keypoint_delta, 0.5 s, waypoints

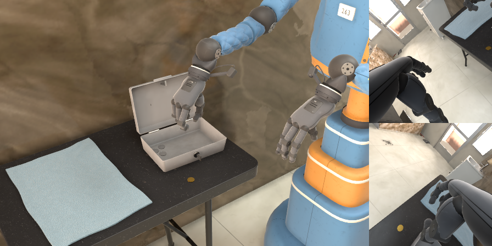R 9 689 1078, 0 100 0, -65 0 -76, 20, tips 17 21 108, 26 71 109, 6 44 75, -13 40 67. L 293 663 939, 0 100 0, 82 0 57, 96, tips 17 13 122, 29 -106 123, 6 -107 125, -18 -107 121. Camera 895, 0 54 84, 100 1 0

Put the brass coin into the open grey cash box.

R501589500502500504496500497t500499499i500500500m500500499r500500500 L500589500500501500500500500
